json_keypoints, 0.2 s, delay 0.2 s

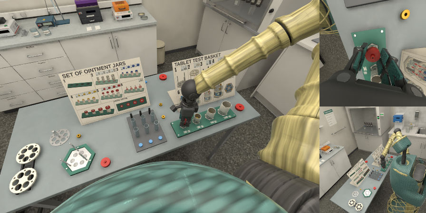R 480 -296 947, 0 -1 -100, 92 -40 0, 36. Base. Head -20 51. Camera 121 -26 1602, 59 -21 -78, -34 -94 0
{"arm": {"points": [480.1, -295.6, 1067.5, 454.1, -285.1, 947.5, 505.3, -307.3, 947.5]}, "base": [0.0, 0.0, 0.000], "head": [-0.343, 0.896]}

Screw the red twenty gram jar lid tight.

{"arm": {"points": [480.8, -296.5, 1064.2, 472.5, -274.0, 944.3, 487.8, -317.6, 944.0]}, "base": [0.0, 0.1, 0.000]}
